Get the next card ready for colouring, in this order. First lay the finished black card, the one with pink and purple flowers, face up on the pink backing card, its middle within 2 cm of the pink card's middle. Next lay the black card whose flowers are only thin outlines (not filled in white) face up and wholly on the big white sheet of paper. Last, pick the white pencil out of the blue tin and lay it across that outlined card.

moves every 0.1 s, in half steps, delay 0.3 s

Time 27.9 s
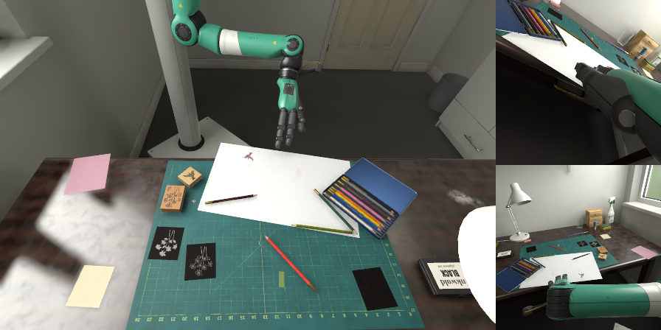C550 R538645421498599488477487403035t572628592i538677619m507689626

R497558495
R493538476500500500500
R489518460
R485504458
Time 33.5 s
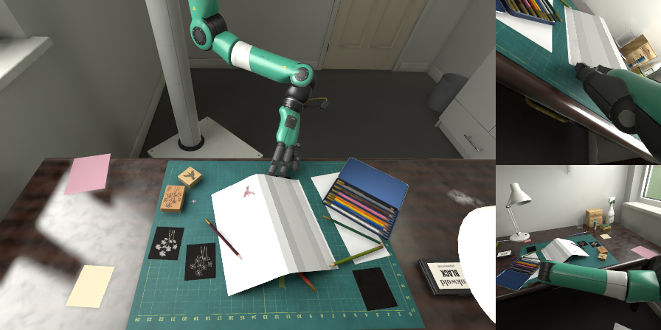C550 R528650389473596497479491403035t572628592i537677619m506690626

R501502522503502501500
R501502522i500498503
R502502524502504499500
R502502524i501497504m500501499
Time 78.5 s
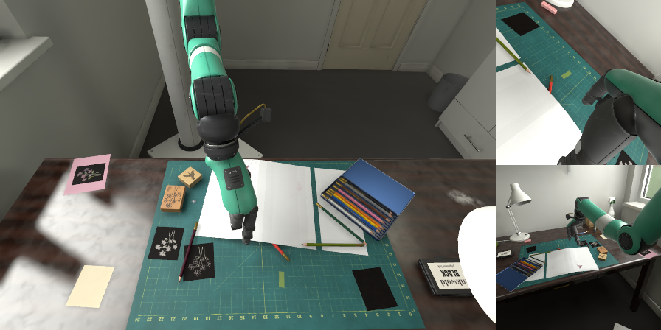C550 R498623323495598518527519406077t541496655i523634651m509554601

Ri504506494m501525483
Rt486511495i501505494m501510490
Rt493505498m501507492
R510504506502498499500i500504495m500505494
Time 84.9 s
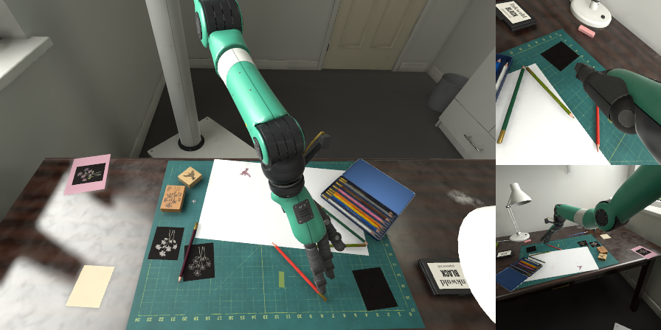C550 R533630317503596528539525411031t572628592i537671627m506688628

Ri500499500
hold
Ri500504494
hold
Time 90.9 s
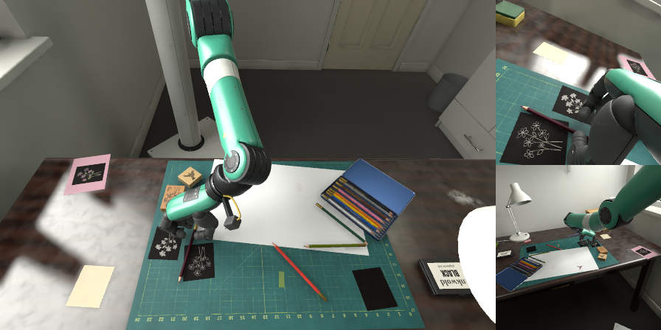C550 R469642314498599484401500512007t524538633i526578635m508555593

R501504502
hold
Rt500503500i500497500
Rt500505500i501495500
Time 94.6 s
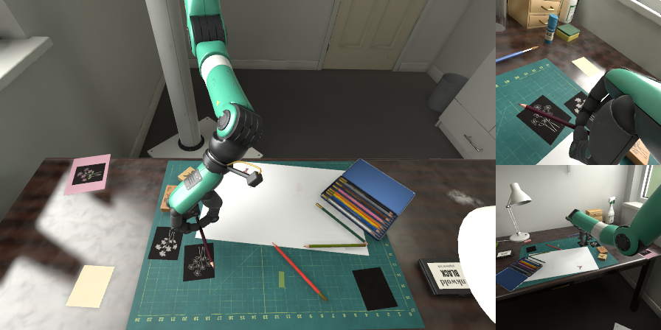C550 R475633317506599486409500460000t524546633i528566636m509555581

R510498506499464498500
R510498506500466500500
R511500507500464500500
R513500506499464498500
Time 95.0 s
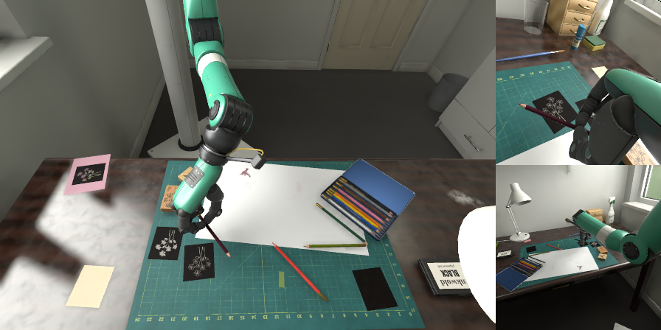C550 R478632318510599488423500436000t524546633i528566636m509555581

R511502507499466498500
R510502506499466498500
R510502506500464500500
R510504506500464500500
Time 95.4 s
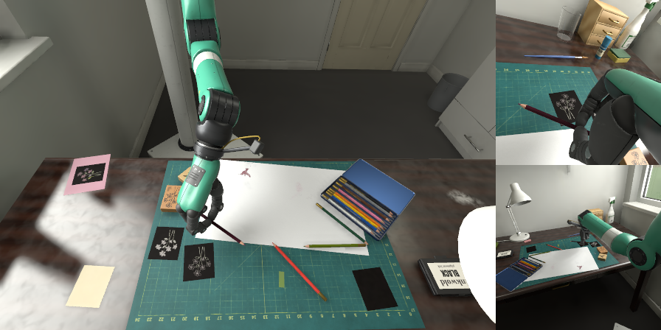C550 R480632320512599491443499418000t524546633i528566636m509555581

R512506505501464497500
R511506507501464497500
R510506506499466498500
R510508506500466500500
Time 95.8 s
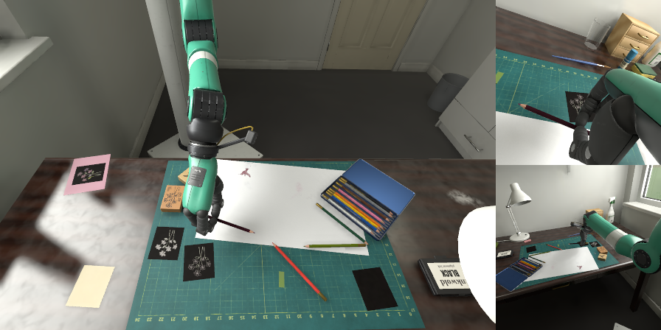C550 R483633321514599495468500405000t524546633i528566636m509555581

R510510506500464500500
R511510507499464498500
R511510507501466497500
R510514506502466499500
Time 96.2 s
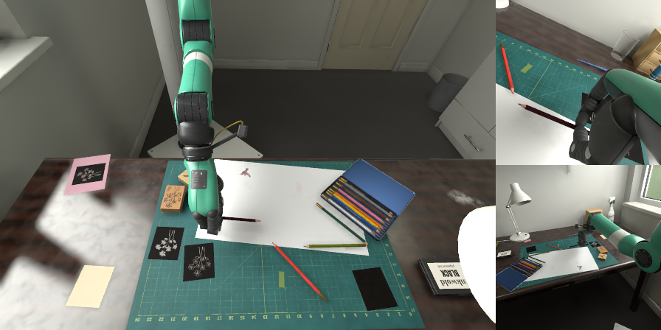C550 R485634323515599499495500400000t524546633i528566636m509555581

R509518504500470500500
R506520503500480500500
R504524502502488499500
R503528501502494499500
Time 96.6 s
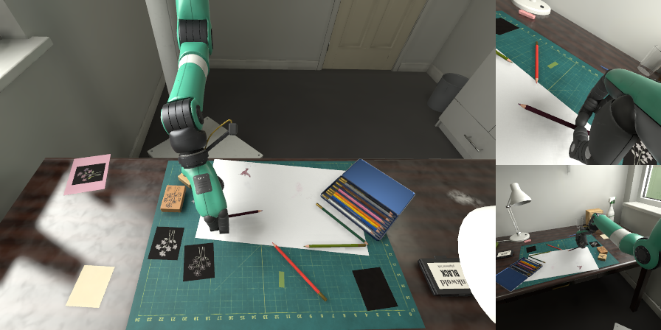C550 R488638324515599503522500402000t524546633i528566636m509555581

R500526500
R500516500
hold
hold
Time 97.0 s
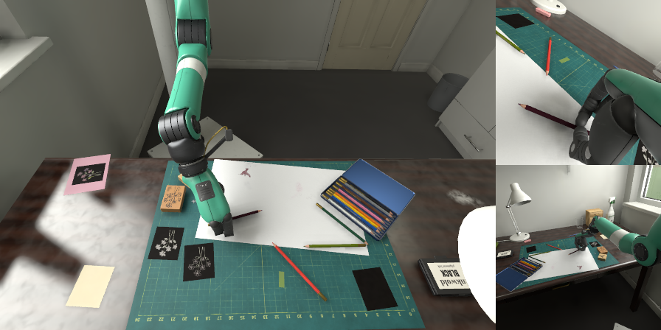C550 R489644325515599505530500405000t524546633i528566636m509555581

hold
Rt501503500i501497498
Rt500501500i500499499
Rt500499500i500501500
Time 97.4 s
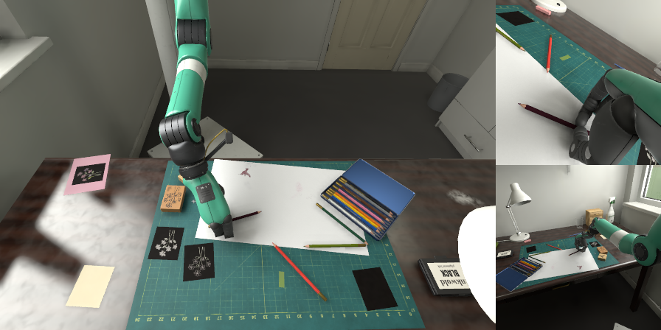C550 R489645325515599505530500405000t524546633i528566636m509555581

Rt500498500i500501500
Rt500497500i500502500
Rt500496500i499504500m500500501
Rt500492500i499510500m500499506
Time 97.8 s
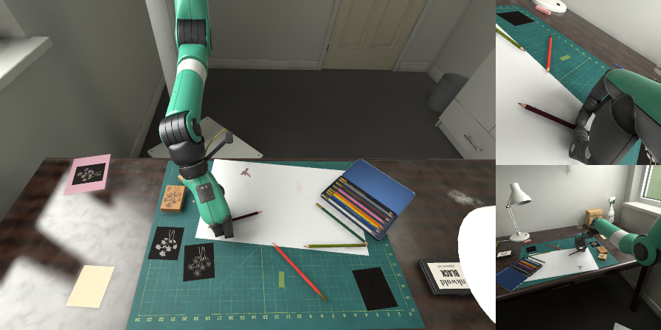C550 R489645325515599505530500405000t524546634i528567636m509555581

Rt500495499i499509499m500500507
Rm500500507
Rm500500506
R500496500t500499500i499502500
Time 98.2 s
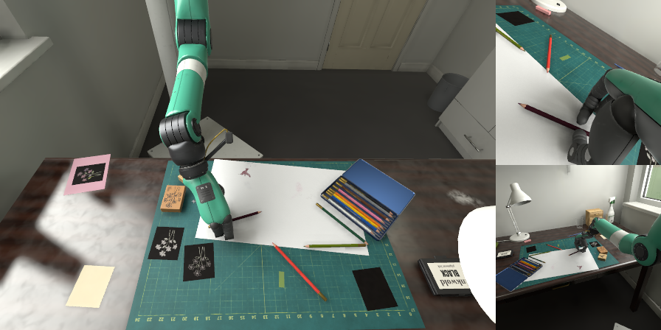C550 R489645325515599505530500405004t524539634i527574636m509554585

R500482500t500497500i499503500
R501468497m500500501
R502458492499506503500t500493501i499507500
R503448485498514505500t500489501i499511500
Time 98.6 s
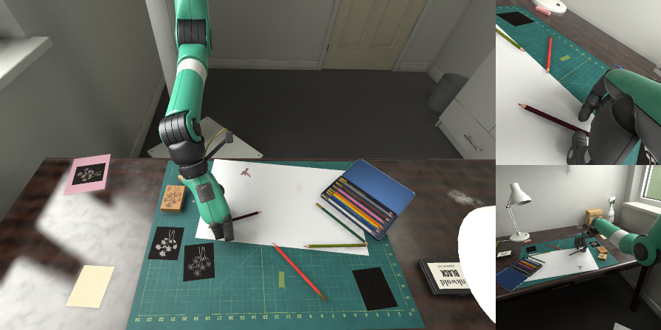C550 R489644325515599505530500405009t524538633i526579635m509554592

R503440477498520508500t500489502i499511501
R502436471499524510500i499507501
R502446476498520508500i499503501
R503464485499512507500
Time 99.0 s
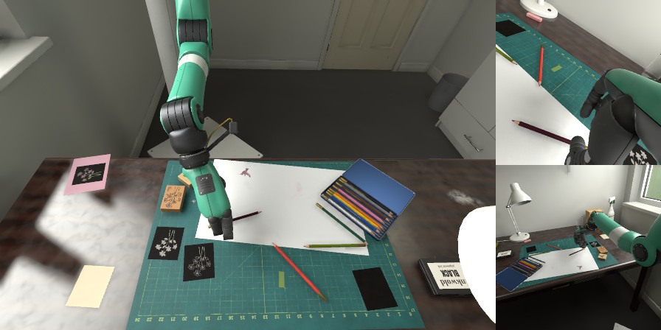C550 R489632322512599502520500402026t524526634i525590635m509554593

R503482494500506504500t500499500
hold
hold
hold
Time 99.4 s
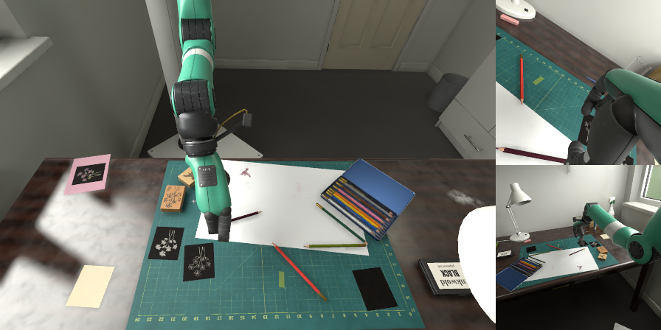C550 R489623318507600501510500400030t524524635i524593636m509554593

R495502519504500500500t497495509i498505509
R489504541512502500500t497491515i497511518
R484508564519504501500t498485516i498510515
R482512582522504502500t501486509i500510507
R480512587524504502500t502490503i500508501
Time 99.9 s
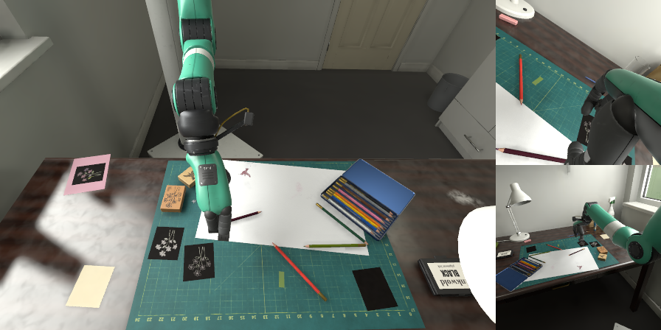C550 R489623319507600502509501400033t524522637i523595639m509554593

R482510582524504502500
R487508562519504501500t499498500i500503500
R490504540513502502500t498499500
R495502519507500501500
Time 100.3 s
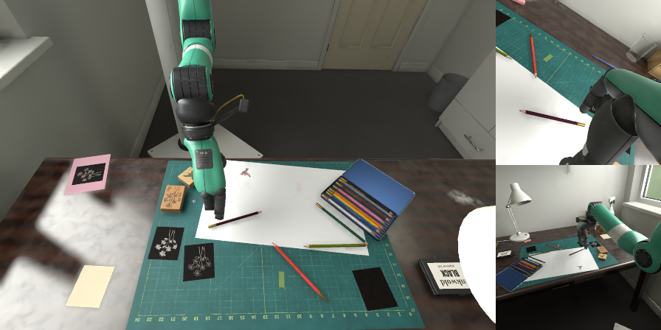C550 R485625337506598516506516401057t523505653i521610655m509554593

hold
hold
hold
Rt506503501i500504499m500500501
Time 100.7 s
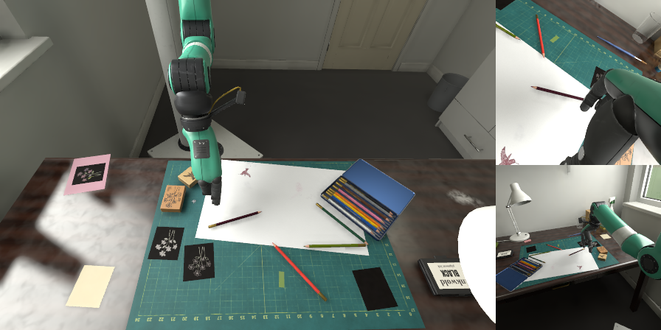C550 R483626347506597525504525403060t521503653i521613655m509554593

Rt537522500i503518496m499499518
Rt565554485i508544483m497536555
Rt562582462i510550474m497601552
Rt523593445i511536477m499624514
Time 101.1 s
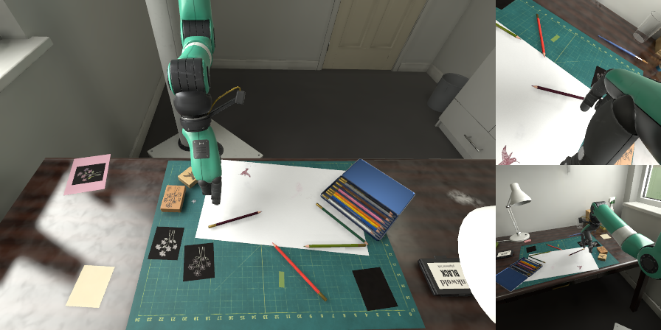C550 R483626347506596526504525403060t523503653i521614654m509554593

Rt487573453i509517486m501589480
Rt478541473i505509491
Rt486514492i502507493m500512489
Rt491504499m500507493
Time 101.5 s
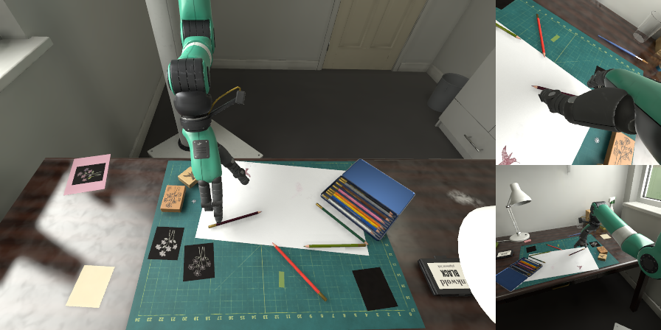C550 R483626347506596526504525403050t598586618i532667630m505648653

R500512500t495502500m500506495
R500530496i501502498m500503497
R500542496t495502500
R500542496500500500500t499501500
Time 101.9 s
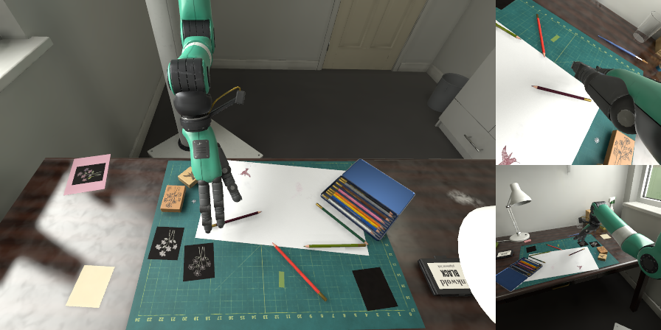C550 R483626347506596526504525403035t577626592i537678620m506686629

R501538497
R500534500
R507524492t500500499
R518510476t498501500i499500500
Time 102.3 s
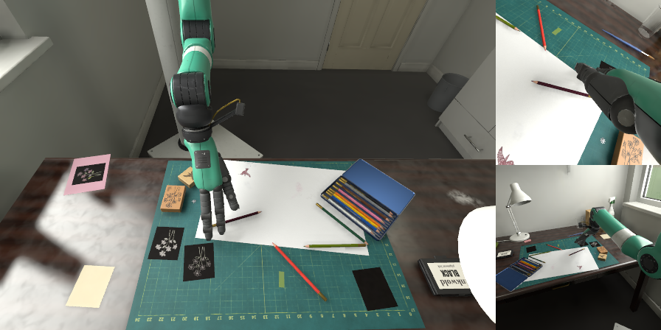C550 R483634346506596526504526404035t572628592i538678619m506689626

R525504463
R525502456
R522500450t500500501i501503496
R521500449t501499500
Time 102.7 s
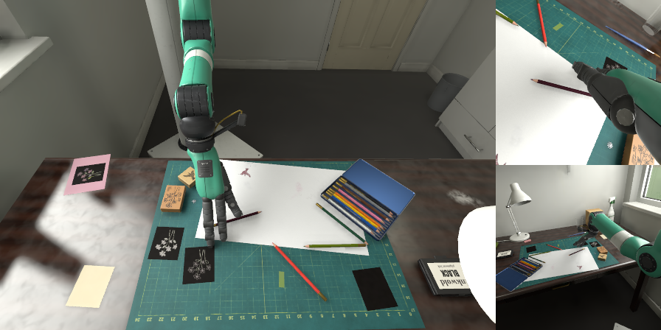C550 R485639343506597525504525403036t575627591i538678620m505690625

R516502452t501499500i501502497m501499501
R509502456t499501500m502499501
R506502469t496502500i500499500
R502502487t499501500i500502497
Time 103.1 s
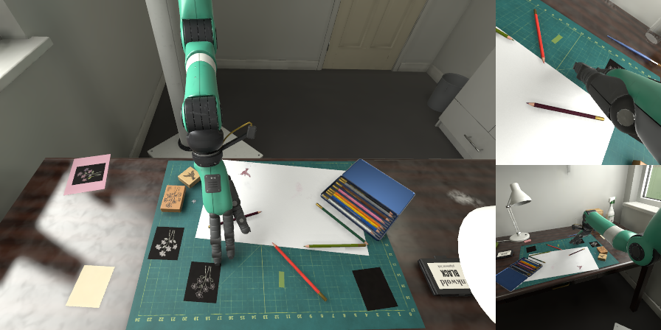C550 R490639332506597525504525403037t575627592i538678619m505690625

Rt499501500i500502497
R500502500t499500500
Rm500500501
R504502491
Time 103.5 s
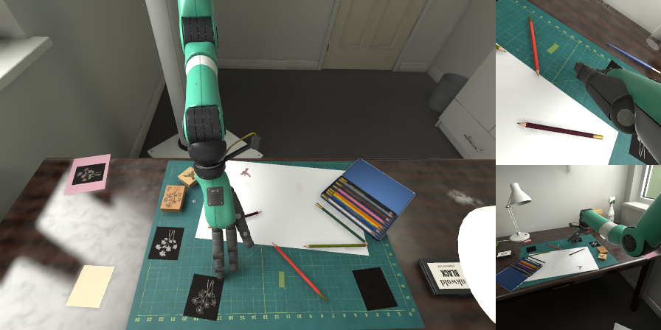C550 R491639326506597525504525403034t574628592i538676622m507689626

R510502473
R516500459m500501499
R516500452
R513500446m500501498
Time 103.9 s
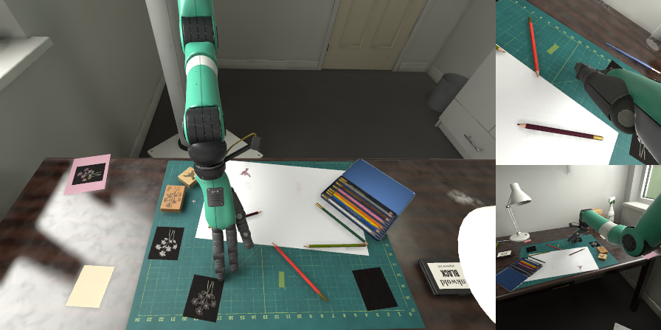C550 R492640324506597525504524403034t572628592i537675623m507690626

R509500447
R506500450
R502500455m500498502
R500500468m500498503
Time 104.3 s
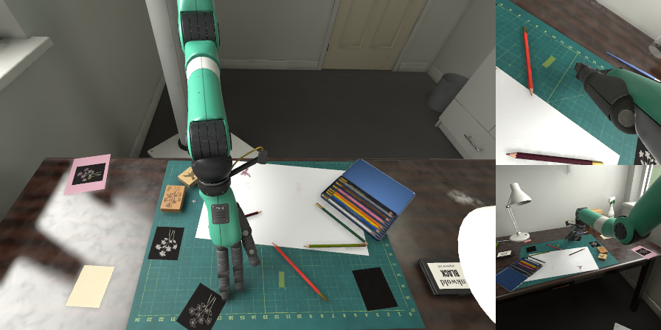C550 R495639314506597525504525403035t572628592i537675623m506691624

Rm500498503
hold
hold
R487502485
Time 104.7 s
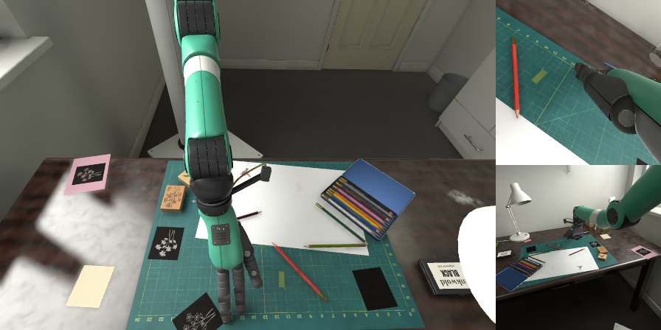C550 R496639305506596526504525403034t572628592i537675623m507690625

R475502468
R466502464
R462502469m498499500
R453502474m497499500
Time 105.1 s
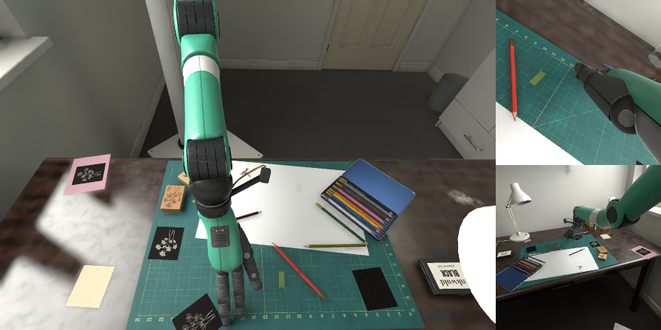C550 R495639303506597525504525403034t572628592i537675623m508690626

R451498479m497499501
R455498486m497498502
R463500491
R477500497m499499501
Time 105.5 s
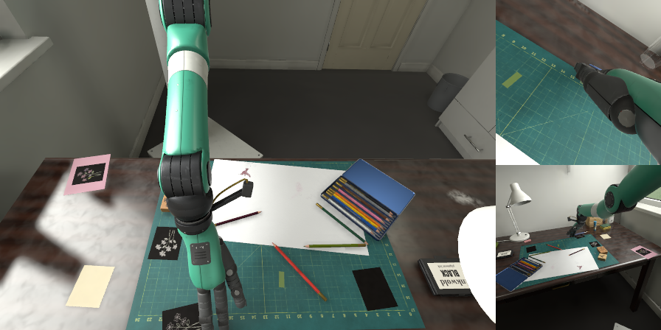C550 R486640296506597525505525403034t572628592i537675623m507689625

R493500499
hold
R500500500m500499502
hold
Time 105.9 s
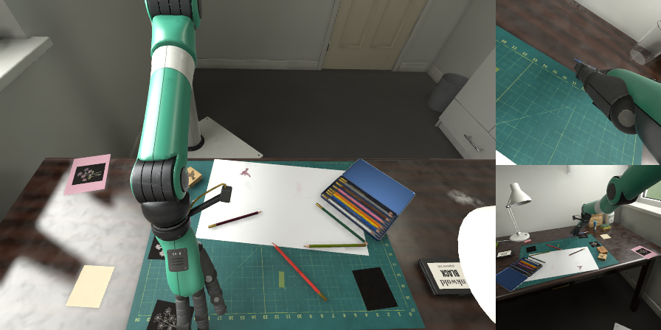C550 R478640293506597525505525403034t572628592i537675623m505688626

Rm500500501
R498500504m501500500
R484500512m501501499
R468500520
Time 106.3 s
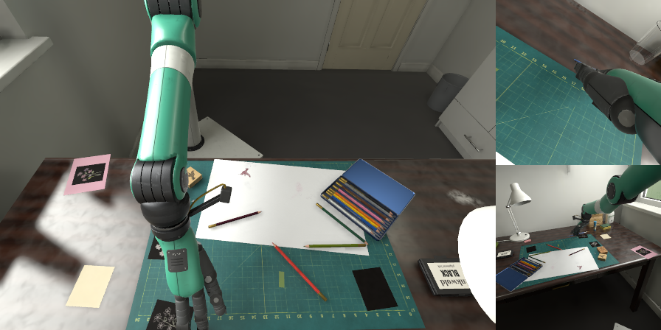C550 R478640293506597525504525403034t572628592i537675623m505689627

R465502531m500500499
R467500539m500501499
R470500545m500499500
R467502544m499498502
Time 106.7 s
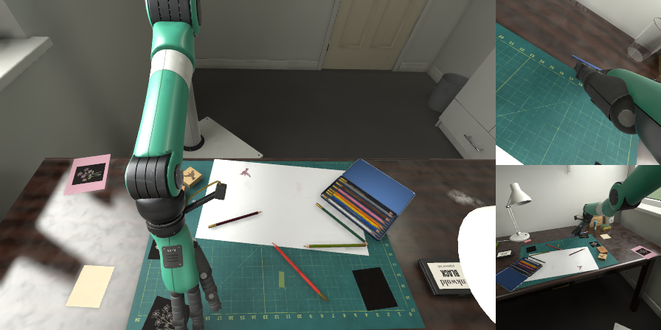C550 R474640295506597525504525403035t572628592i537675623m506690625

R464500539m499499501
R461500536m499498502
R461500529
R468496520
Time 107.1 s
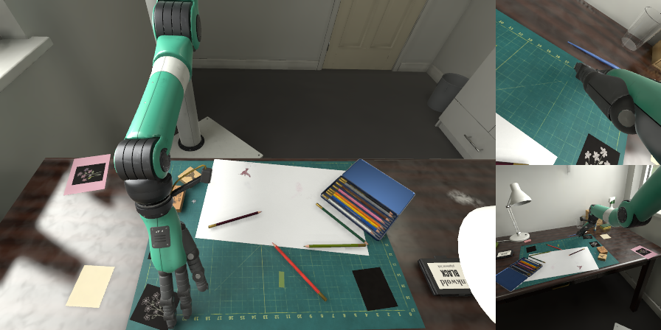C550 R467640304506597525504524403035t572628592i537675623m507690624

R477476508m499498502
R484456493501500502500
R475454464495500503500m500501500
R460464442489502504500
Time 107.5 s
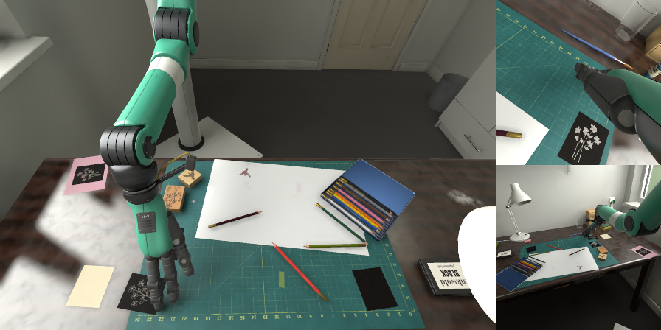C550 R459639311506597525504525403034t572628592i537675623m506689626

R459474445490502503500m501501499
R471484461493500504500
R486492480
hold
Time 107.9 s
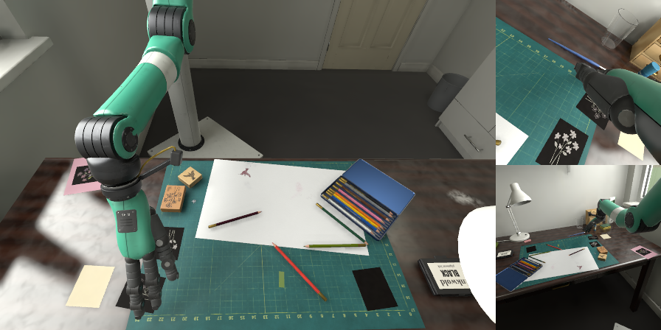C550 R453631304505598521503521402034t572628592i537675623m506690626

hold
R500500500i500500499
Rt512491505i497494506m499491509
Rt527461524i491482516m499445529
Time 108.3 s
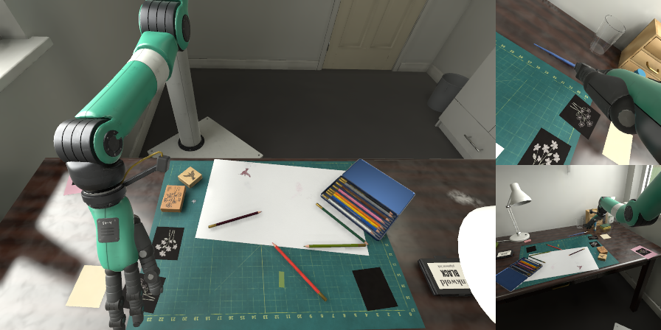C550 R449628298503598518503518402034t572628592i537675623m506690626

Rt517426546i488468522m500389511
Rt476399554i490469518m502385463
Rt429398536i493476511m503429439
Rt438435515i497490504
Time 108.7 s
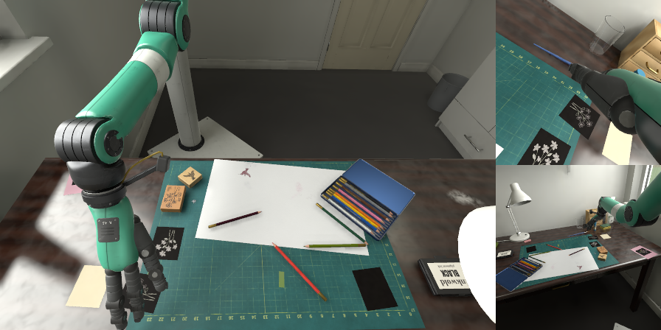C550 R449628298503598518503518402032t586615600i533664633m506671642

Rt460468499
Rt486487497m500499496
Rt492501499i500497501
R498500497498502501500t496510500i500492502
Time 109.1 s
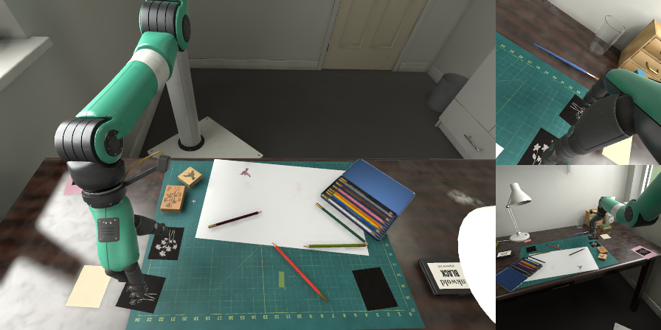C550 R449628298503598518503518402072t538499655i522628653m508555597

R494502494497502499500t498513501i500489502
R492506491496504500500i499489500
R488506486494506501500i499489499
R485508481492508502500i500490500
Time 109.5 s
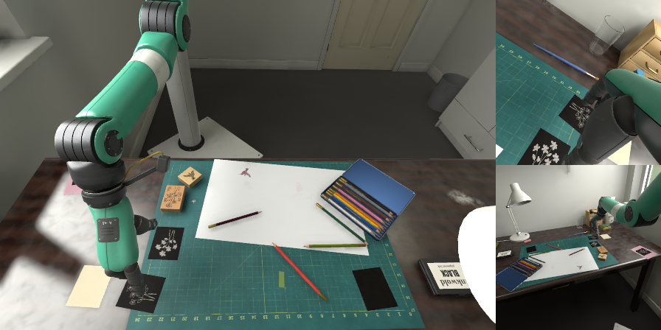C550 R449628298503598517502517401077t522492653i522625654m508554593

R480510477492510502500t499502498i500488495
R481512474490510503500t499507499i500492498
R481512474488510502500t500509499i501494494
R480514477489510501500t500509496
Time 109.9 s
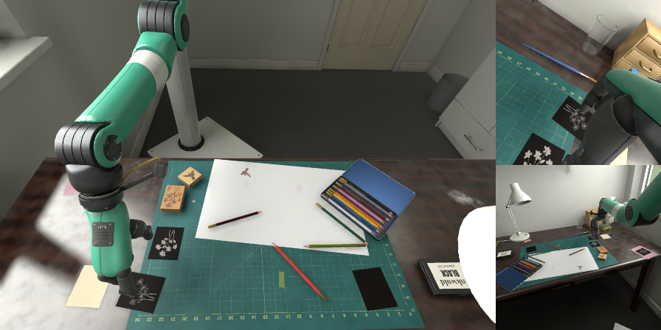C550 R446630295503599513498513401059t522502654i521610654m508554593

R481512479490510503500t501507496i500498499
R485510481491508505500t500509501i500492498m500500498
R488508484493506504500t500499500i500500499m500501500
R491506489494504501500t500501498i500501500m500500501
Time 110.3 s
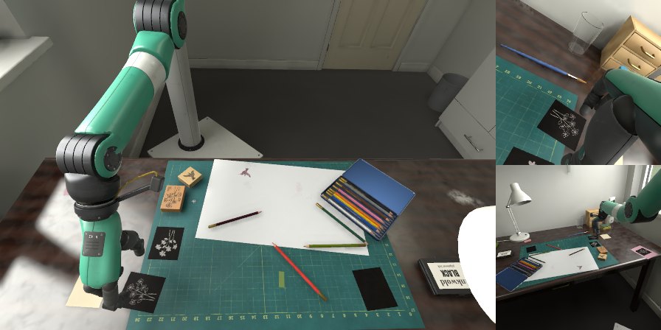C550 R441633288502600505489505401043t522513651i522599648m508554593

R496504493t500505500i500497500m500500498
R498502497498502501500t500499497i500502499m500500501
Rt498498496i500503499m500500501
hold
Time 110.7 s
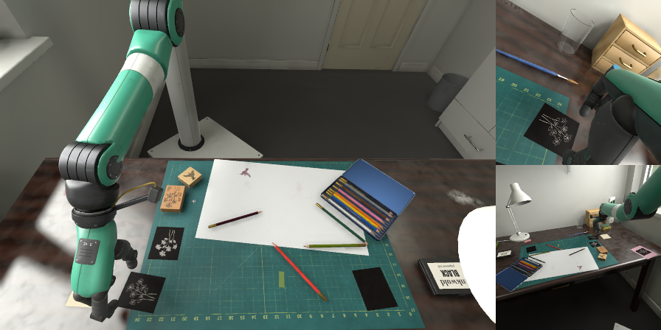C550 R439635285500600501485501401039t522516651i522598648m508555592

Rt500499498
R500502500
R500516500
R500530500
